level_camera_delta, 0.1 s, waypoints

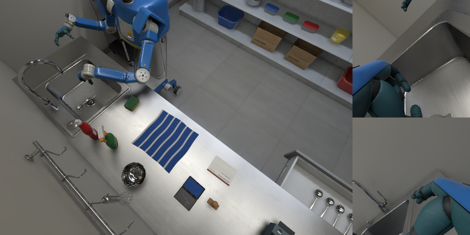R -844 939 1090, 52 10 -85, -85 1 -52, 96, tips 15 -12 123, 21 106 124, 4 106 125. L -642 1025 765, -11 99 -2, 91 10 -41, 17, tips 17 -24 106, 17 -70 107, 6 -44 75. Base. Camera 1951, 1 90 43, 100 -1 0

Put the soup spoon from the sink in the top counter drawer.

R500500500500500500500 L468568484486515492499t500500501i500500500m500500500
